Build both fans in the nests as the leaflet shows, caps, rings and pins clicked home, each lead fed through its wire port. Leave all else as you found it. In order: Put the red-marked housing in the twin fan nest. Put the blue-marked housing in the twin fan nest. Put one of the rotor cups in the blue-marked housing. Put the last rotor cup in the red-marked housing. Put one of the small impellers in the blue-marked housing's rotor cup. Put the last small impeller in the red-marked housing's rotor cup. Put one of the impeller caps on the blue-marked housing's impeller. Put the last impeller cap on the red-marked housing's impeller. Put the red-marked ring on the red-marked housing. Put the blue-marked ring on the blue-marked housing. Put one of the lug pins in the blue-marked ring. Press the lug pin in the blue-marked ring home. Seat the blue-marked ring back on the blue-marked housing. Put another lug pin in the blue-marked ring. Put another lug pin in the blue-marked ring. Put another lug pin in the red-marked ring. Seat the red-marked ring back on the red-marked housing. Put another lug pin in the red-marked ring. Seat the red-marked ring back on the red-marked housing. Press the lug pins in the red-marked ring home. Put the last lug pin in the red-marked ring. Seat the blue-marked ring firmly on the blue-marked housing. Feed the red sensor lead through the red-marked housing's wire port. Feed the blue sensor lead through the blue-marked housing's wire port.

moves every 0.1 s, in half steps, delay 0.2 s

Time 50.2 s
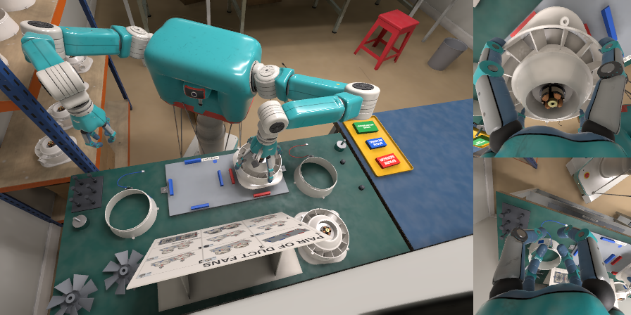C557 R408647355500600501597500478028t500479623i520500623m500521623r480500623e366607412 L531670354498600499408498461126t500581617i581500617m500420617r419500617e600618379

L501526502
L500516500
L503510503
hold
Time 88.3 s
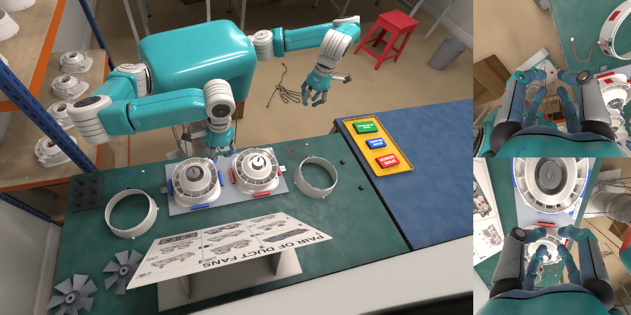C557 R499647348500600500538500592028t500479623i521500623m500521623r479500623e429608339 L578647411500600500565500424027t500520623i521500623m500480623r480500623e609614472

B502530573
B503533564
B503536548
L500498497 B503539535
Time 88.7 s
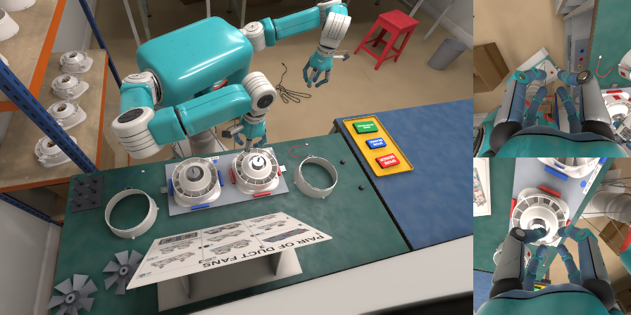C557 R523647357500600500514500599028t500479623i521500623m500521623r479500623e457608332 L584647437500600500581500442027t500520623i521500623m500480623r480500623e600614504

B502540536
B502542528
B501543523
R497496500 B501544513
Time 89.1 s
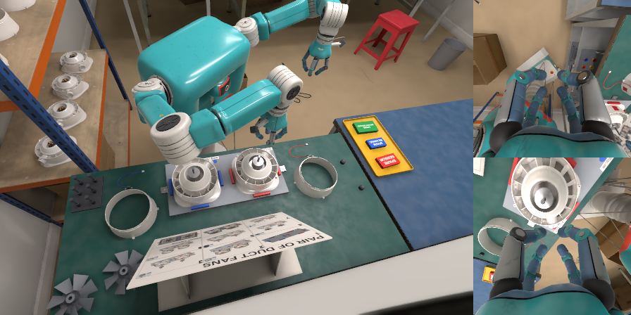C557 R537647364500600500500500600028t500479623i521500623m500521623r479500623e475608329 L586647452500600500589500454027t500520623i521500623m500480623r480500623e592614521

hold
L498496501
hold
R497498500
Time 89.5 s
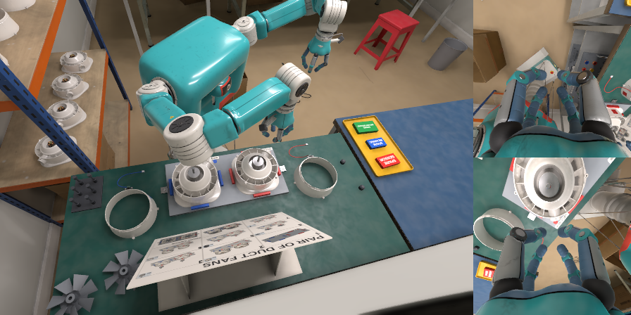C557 R541647367500600500495500600028t500479623i521500623m500521623r479500623e481608329 L586648457500600500591500458027t500520623i521500623m500480623r480500623e589614526

hold
hold
hold
R481500487 B500500500
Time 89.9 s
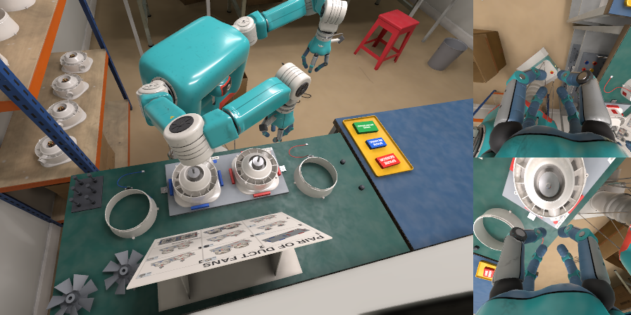C557 R541647367500600500495500600028t500479623i521500623m500521623r479500623e481608329 L587647457500600500591500458027t500520623i521500623m500480623r480500623e589614526

R460502470
R438506452
R425508437
R417510431
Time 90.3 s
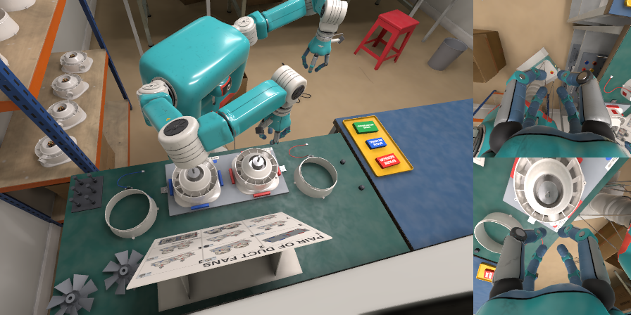C557 R539648364500600500495500600028t500479623i521500623m500521623r479500623e477609326 L587648456500600500591500458027t500520623i521500623m500480623r480500623e589614526

R415508430
R413508431
R415510430
R415510430498500501500
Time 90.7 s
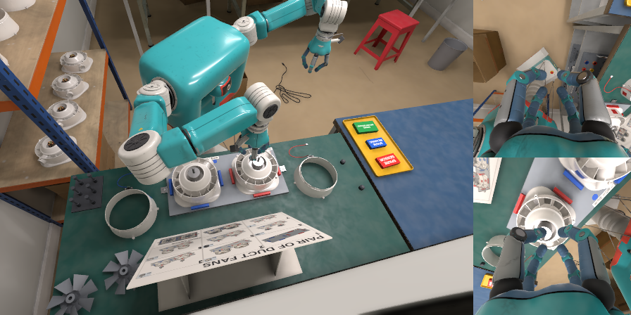C557 R519651349500600501495499600028t500479623i521500623m500521623r479500623e455612317 L586647456500600500591500458027t500520623i521500623m500480623r480500623e589614526

R415510430
R415510430
R415510430
R416510432
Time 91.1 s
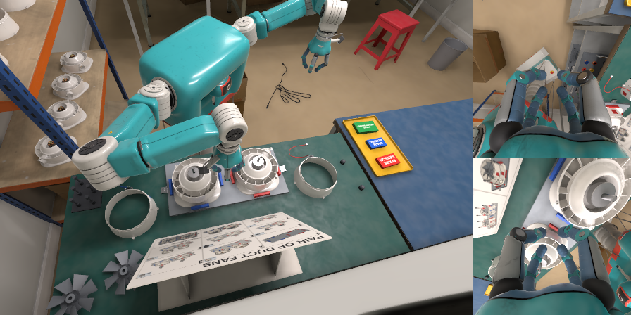C557 R503653335500600500495500600028t500479623i521500623m500521623r479500623e432615316 L587647456500600500591500458027t500520623i521500623m500480623r480500623e589614526

R415510430
R415510430
R416510429497500500500
R416510429
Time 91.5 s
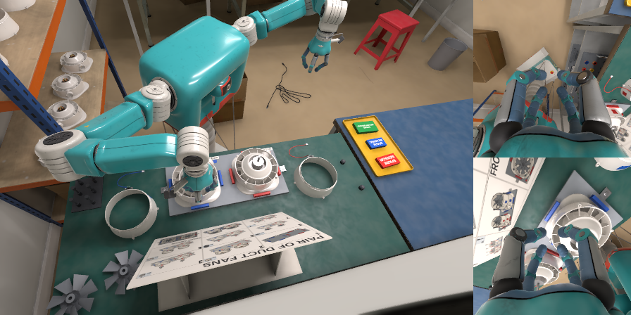C557 R481656318500600501495499600028t500479623i521500623m500521623r479500623e410616321 L586647456500600500591500458027t500520623i521500623m500480623r480500623e589614526

R415512430e448504535
R415512430
R417510431
R417512431
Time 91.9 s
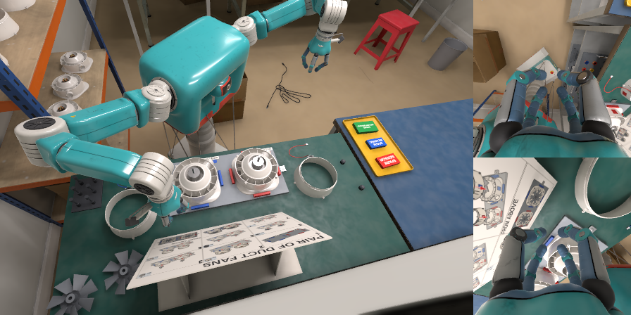C557 R465659304500600500495500600028t500479623i521500623m500521623r479500623e396616330 L586647457500600500591500458027t500520623i521500623m500480623r480500623e589614526

R416512429
R416512429
R416512432
R415514430
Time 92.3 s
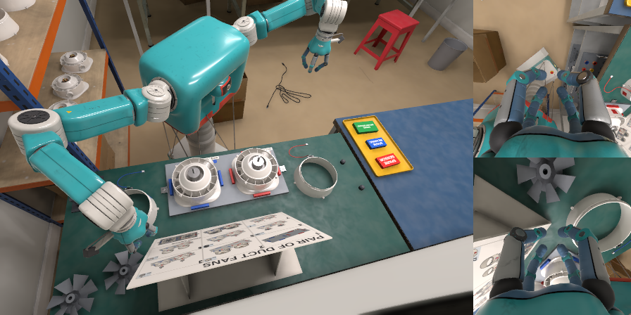C557 R443663286500600500495500600028t500479623i521500623m500521623r479500623e391616335 L586647456500600500591500458027t500520623i521500623m500480623r480500623e589614526

R416516429e507508489
R417516431e513512481
R417518431
R419520432
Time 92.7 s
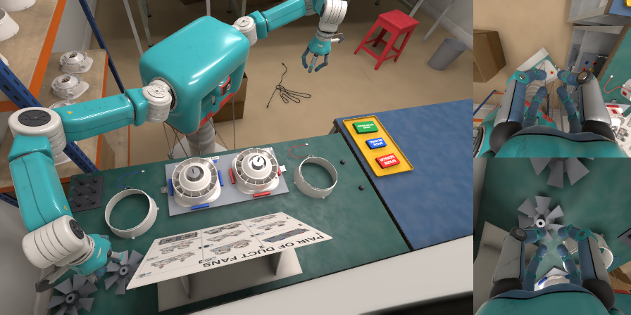C557 R425667271500600500496500600028t500479623i521500623m500521623r479500623e391617335 L586647457500600500591500458027t500520623i521500623m500480623r480500623e589614526

R425522437
R442522452
R462518469
R481510487
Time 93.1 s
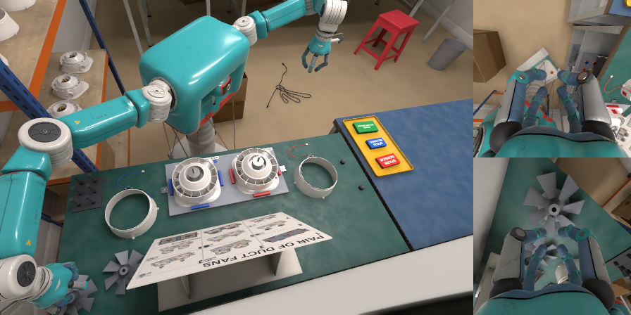C557 R409671258500600500495500600028t500479623i521500623m500521623r479500623e398619328 L586647457500600500591500458027t500520623i521500623m500480623r480500623e589614526

R495502497
R500498500500500500500
hold
hold
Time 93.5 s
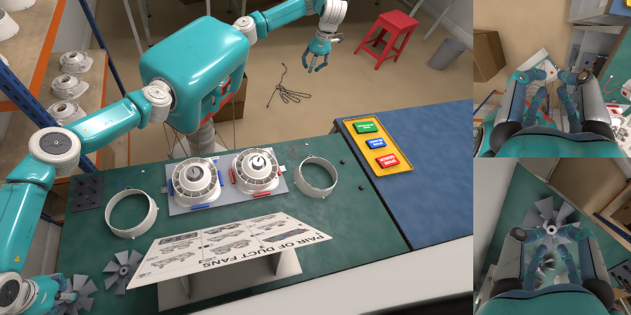C557 R402674252500600500495500600028t500479623i521500623m500521623r479500623e402620325 L586647456500600500591500458027t500520623i521500623m500480623r480500623e589614526

R498496501
hold
hold
hold
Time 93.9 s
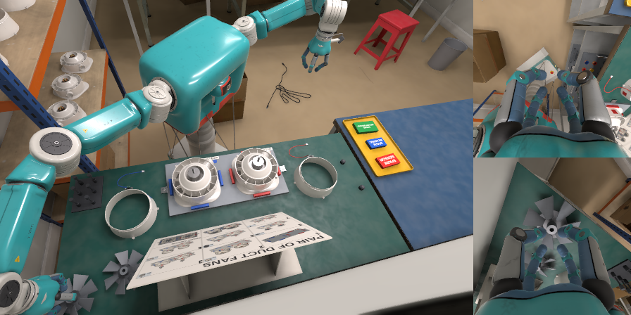C557 R402674252500600500495500600028t500479623i521500623m500521623r479500623e402620324 L586647456500600500591500458027t500520623i521500623m500480623r480500623e589614526

hold
hold
R500498500
hold
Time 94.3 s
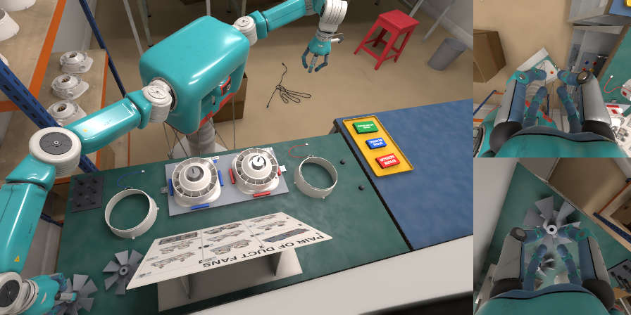C557 R402674252500600500495500600028t500479623i521500623m500521623r479500623e402620324 L586647456500600500591500458027t500520623i521500623m500480623r480500623e589614526

hold
hold
R501522502500502500500
R503544503
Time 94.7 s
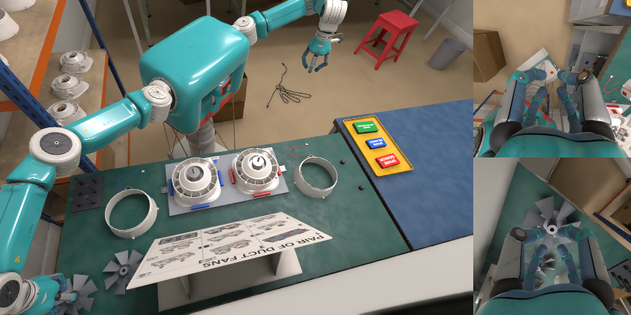C557 R402674252500600500495500600028t500479623i521500623m500521623r479500623e402620324 L586647456500600500591500458027t500520623i521500623m500480623r480500623e589614526

R500550503
R498542501
R498524501
Rm500501500
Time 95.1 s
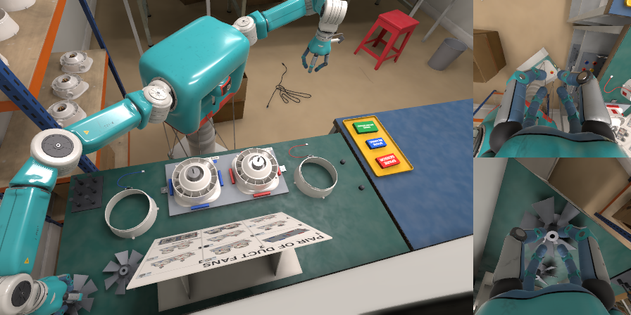C557 R403682252500600500496500600028t500479623i521500623m500521623r479500623e402621324 L586647456500600500591500458027t500520623i521500623m500480623r480500623e589614526

R500504500m500503501
Rm500504502r497500502
hold
Rm500505502
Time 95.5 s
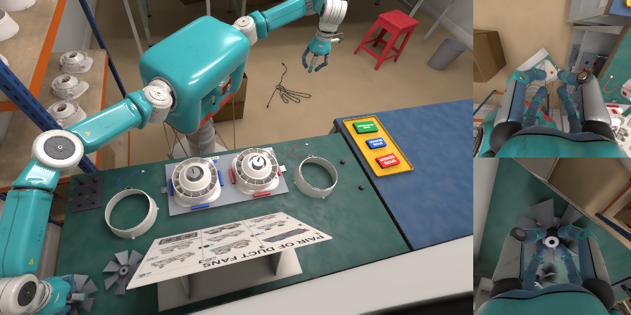C557 R402685252500600500496500600026t500479623i521500623m500518622r481500622e402622324 L586647457500600500591500458027t500520623i521500623m500480623r480500623e589614526

Rm500506502r496500502
hold
Rt500503500i495500500m500500502r500500502
Rt500504500m500498501r502500501
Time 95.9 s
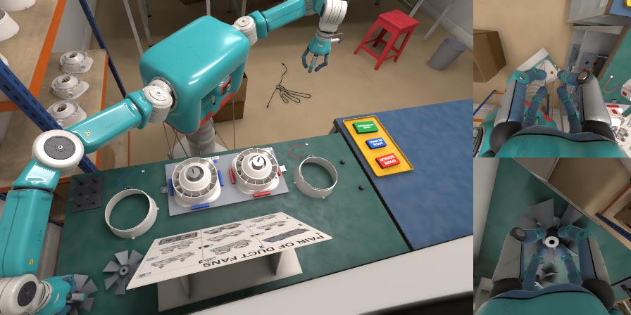C557 R402685252500600500496500600026t500479623i521500623m500518622r481500622e402622324 L586647457500600500591500458027t500520623i521500623m500480623r480500623e589614526

Rt500504500i494500499r503500501
Rt500504501i494500500m500496501r504500501
Rt500504500i497500500m500502501r498500501
Rt500505500i500500499
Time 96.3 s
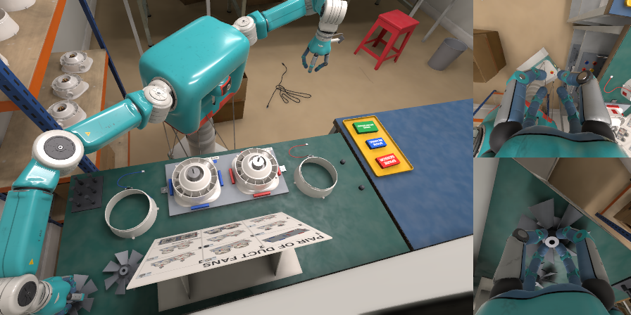C557 R402685252500600500496500600020t500482623i517500623m500516622r484500622e402622324 L586647457500600500591500458027t500520623i521500623m500480623r480500623e589614526

Rt500503498i494500497m500496498r504500498
Rt500506496i488500494m500490496r510500496
R500498500t500506496r511500496
R501480502m500490496r510500496
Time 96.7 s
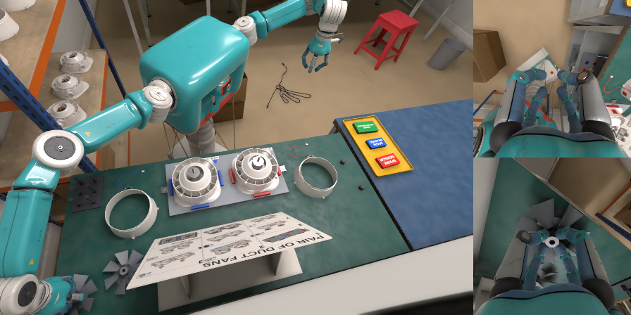C557 R402685252500600500496500600018t500485624i516500623m500516623r484500622e402622324 L586647457500600500591500458027t500520623i521500623m500480623r480500623e589614526

R505456506
R518434522
R529424538
R543428556
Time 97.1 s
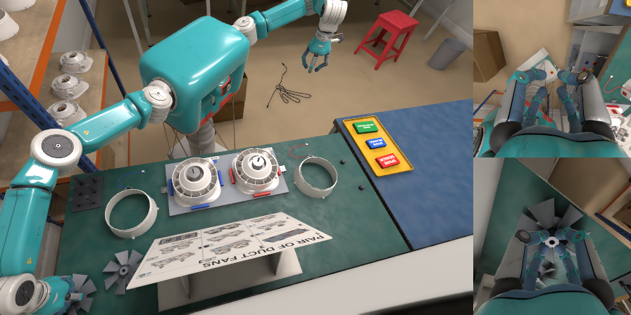C557 R403683252500600500496500600017t500485623i515500623m500515623r485500623e401621325 L586647456500600500591500458027t500520623i521500623m500480623r480500623e589614526

R554440567e456490541
R561450574e461496537
R563456577e468496534
R563462580e474496529
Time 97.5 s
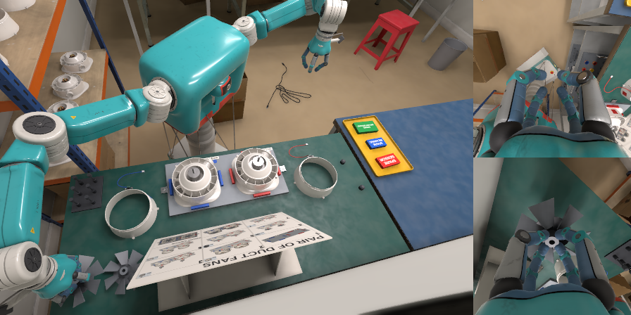C557 R411668262500600500496500600017t500485623i515500623m500515623r485500623e392617333 L586647457500600500591500458027t500520623i521500623m500480623r480500623e589614526

R566466581e481498521
R566470581
R564474582
R567476582
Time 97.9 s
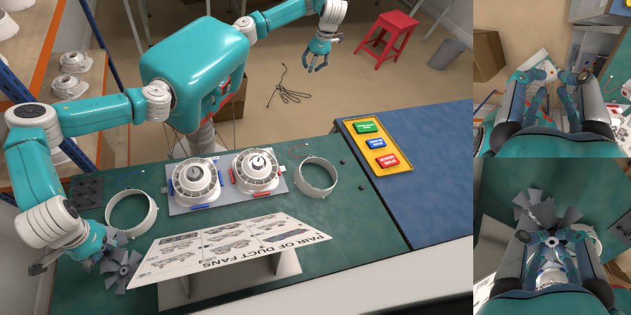C557 R427658281500600499496501600017t500485623i515500623m500515623r485500623e386616340 L586647457500600500591500458027t500520623i521500623m500480623r480500623e589614526

R567478582
R567480582e508504488
R568482584e515506480
R567482582
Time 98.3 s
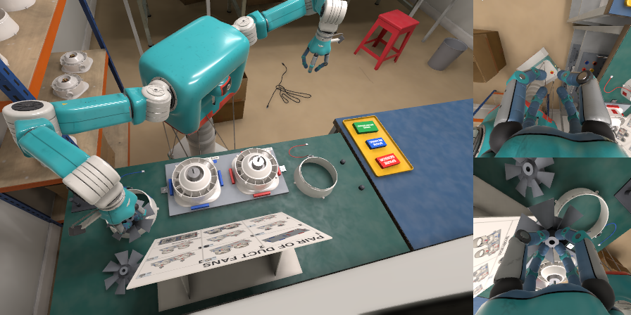C557 R442653299500600500496500600017t500485623i515500623m500515623r485500623e385615341 L586647457500600500591500458027t500520623i521500623m500480623r480500623e589614526

R567484585
R567486585
R567490582i490501495m499490495r510501495
R564494579
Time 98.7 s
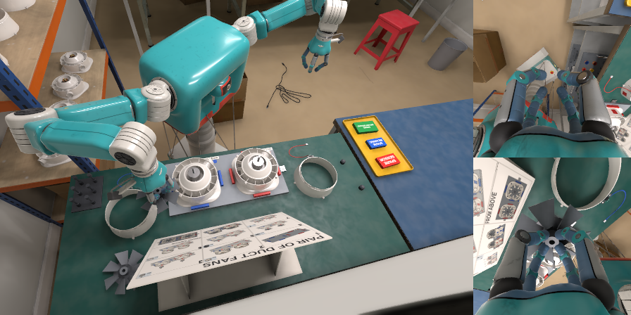C557 R458649317500600500496500600017t500485623i515500623m500515623r485500623e390615336 L586647457500600500591500458027t500520623i521500623m500480623r480500623e589614526

R559498573
R543504553
R525508534
R511506517
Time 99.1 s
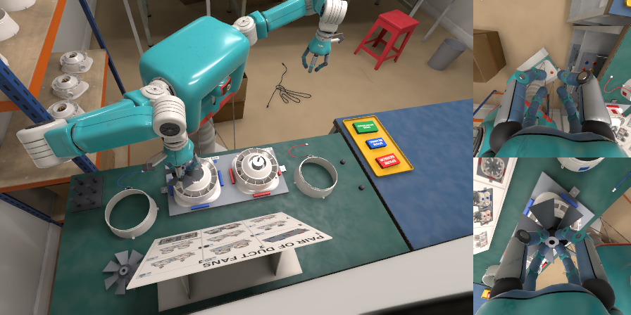C557 R472648334500600500496500600017t500485623i515500623m500515622r485500623e403614326 L586647457500600500591500458027t500520623i521500623m500480623r480500623e589614526

hold
R500498500500498500500
hold
Ri490501495m499491495r510501495
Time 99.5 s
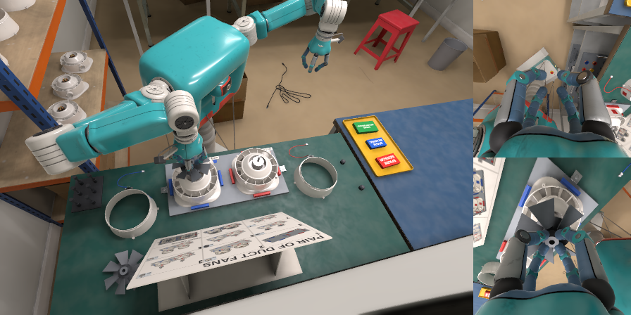C557 R476650339500600500496500600017t500485623i515500623m500515622r485500623e408615323 L586647457500600500591500458027t500520623i521500623m500480623r480500623e589614526

R498498501i490501495m499491495r510501495
Ri490501496m499491496r510501496
hold
hold
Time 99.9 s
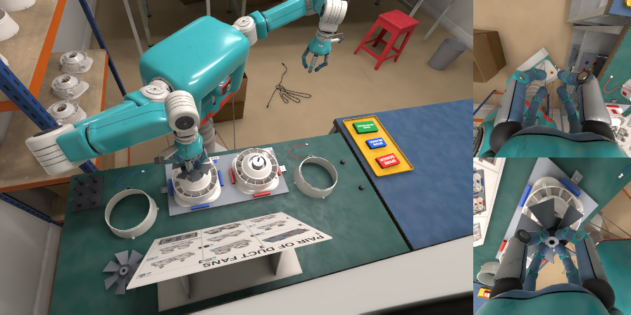C557 R476650339500600500495500600017t500485623i515500623m500515622r485500622e408615323 L586647457500600500591500458027t500520623i521500623m500480623r480500623e589614526

R501512504500500497500i490501496m499490496r510501495
R504526507502500496500i490501495m499490495r511501494
R501528504503500497500i490501495m499490495r511501494
R500524503i490501495m499490495r510501495
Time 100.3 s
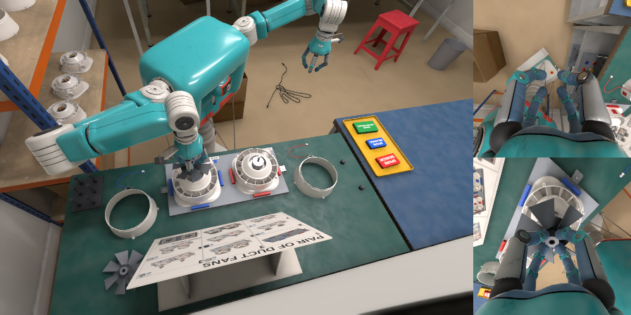C557 R477651339501600500495500600017t500485623i516500623m500515623r485500623e407615324 L586647457500600500591500458027t500520623i521500623m500480623r480500623e589614526

R498524501i490501495m499491495r510501495
R498524501i490501495m499491495r510501495
R498524501i490501496m499491496r510501496
R500522500i490501496m499491496r510501496
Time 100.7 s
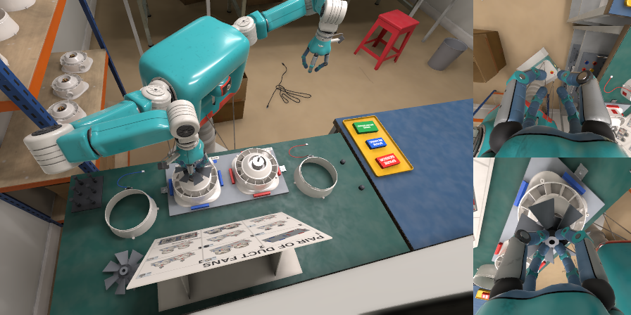C557 R477658340502600501495499600017t500485623i516500623m500514622r485500622e406615324 L586647457500600500591500458027t500520623i521500623m500480623r480500623e589614526

R500510500i490501496m499491496r510501496
Ri490501496m499491496r510501496
R498504501i490501496m499491496r510501496
Ri490501496m499491496r510501496
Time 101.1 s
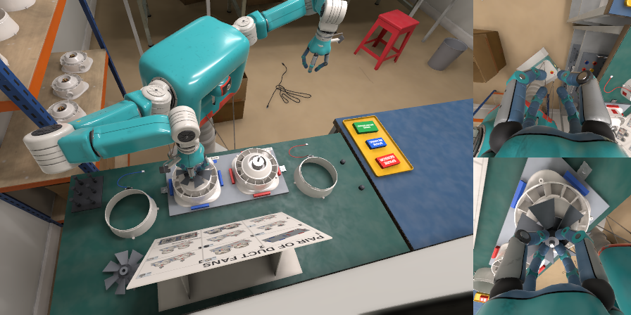C557 R477662340502600501495499600017t500485623i516500623m500515622r485500622e405615324 L586647457500600500591500458027t500520623i521500623m500480623r480500623e589614526

Rt500504498i492501497m499493497r507501497
R497502500t500501499i497500499m500498499r503500499
Rt500499500i501500500m500501500r499500500
R500500500t500498500i502500500m500502500r498500500
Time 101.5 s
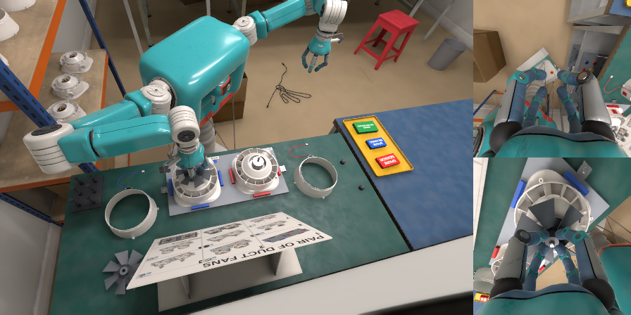C557 R477662340502600501495499600017t500485623i516500623m500515622r485500622e405615324 L586647457500600500591500458027t500520623i521500623m500480623r480500623e589614526

R500498500t500497500i503500500m500504500r496500500
Rt500497500i504500500m500504500
R497494500m500504501r496500501
R497484500i504500500m500504501r496500501
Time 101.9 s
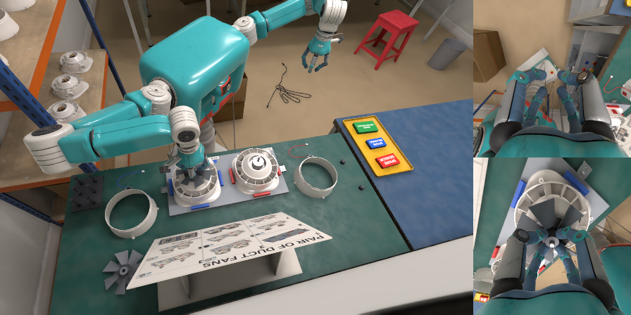C557 R477662340502600501495499600020t500482623i517500623m500516622r484500622e406615324 L586647457500600500591500458027t500520623i521500623m500480623r480500623e589614526

R498472501
R499456498t500499500
R495444494
R482456478
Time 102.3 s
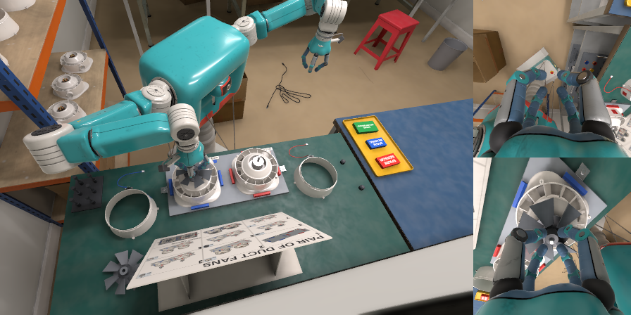C557 R477659340502600501495499600026t500480623i521500623m500520623r480500623e406615324 L586647457500600500591500458027t500520623i521500623m500480623r480500623e589614526

R470478460
R454496440
R442508426i499500500e442506540
R437514420498500501500
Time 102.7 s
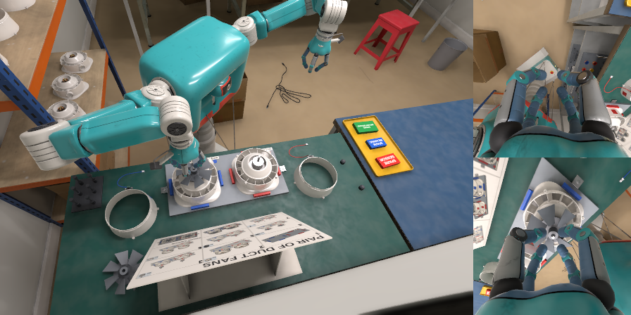C557 R473650335502600502495499600028t500479623i522500623m500520623r479500623e402614327 L586647457500600500591500458027t500520623i521500623m500480623r480500623e589614526

R436518418
R436522418
R436522418
R437522420
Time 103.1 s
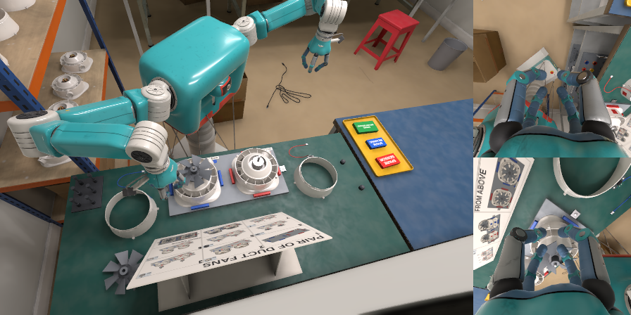C557 R460654317502600502495499600028t500479623i521500623m500521623r479500623e391615336 L586647457500600500591500458027t500520623i521500623m500480623r480500623e589614526

R437524420
R439524418497500503500e497504503
R442526416e502508493
R448528414
